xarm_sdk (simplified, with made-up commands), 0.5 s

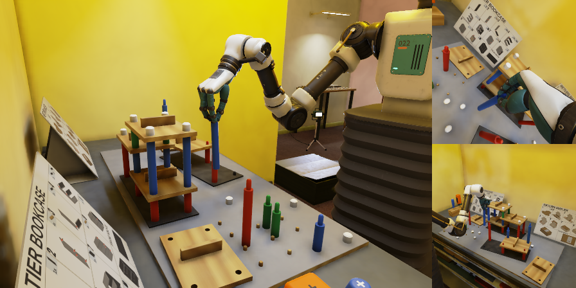R 523 -320 276, 1 -1 -100, 100 5 1, 1, tips 16 39 124, 24 56 126, 6 54 125, -10 42 56, -22 42 51. Base. Camera 1035 330 450, -59 -75 -30, -78 62 1
arm.set_servo_cartesian([523.0, -320.4, 275.9, 179.2, 0.5, 93.0])
arm.set_gripper_position(7)
arm.move_thumb(16.2, 39.1, 123.6)
arm.move_index(23.7, 55.5, 125.6)
arm.move_middle(5.6, 54.4, 125.0)
arm.move_ring(-10.4, 41.9, 56.1)
arm.move_little(-21.9, 41.6, 50.7)
base.move(0.0, 0.0, 0.0)

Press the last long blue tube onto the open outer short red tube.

arm.set_servo_cartesian([500.9, -403.8, 285.8, 179.3, 2.4, 71.4])
arm.set_gripper_position(0)
arm.move_thumb(16.2, 53.1, 118.6)
arm.move_index(21.7, 47.1, 122.2)
arm.move_middle(5.5, 47.5, 121.7)
arm.move_ring(-10.6, 42.1, 56.0)
arm.move_little(-21.2, 40.8, 51.1)
